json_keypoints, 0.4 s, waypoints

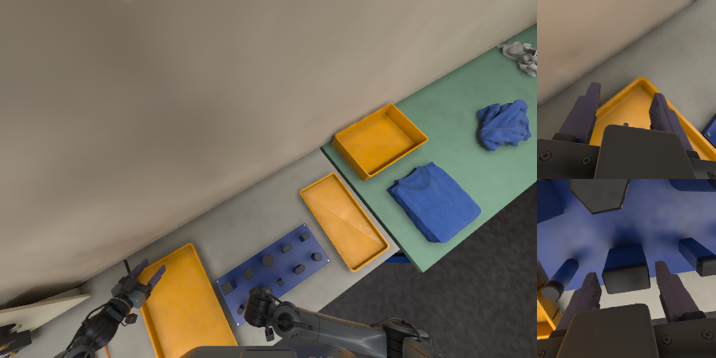R 89 28 91, 0 0 -100, 52 -85 0, 65. L 194 405 170, 75 -25 -62, -31 -95 0, 59. Base. Head 0 69. Camera 216 0 970, 36 0 -93, 0 -100 0
{"right": {"points": [89.0, 27.7, 211.1, 66.6, 64.1, 91.2, 111.0, -8.0, 90.9]}, "left": {"points": [104.1, 435.0, 244.5, 181.5, 368.1, 170.4, 206.0, 442.8, 170.3]}, "base": [0.0, 0.0, 0.000], "head": [-0.001, 1.201]}

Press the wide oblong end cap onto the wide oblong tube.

{"right": {"points": [85.7, 25.4, 221.7, 63.4, 61.7, 101.9, 107.8, -10.4, 101.6]}, "left": {"points": [104.1, 435.0, 244.4, 181.5, 368.0, 170.4, 206.1, 442.8, 170.3]}, "base": [-0.1, 0.1, 0.000]}
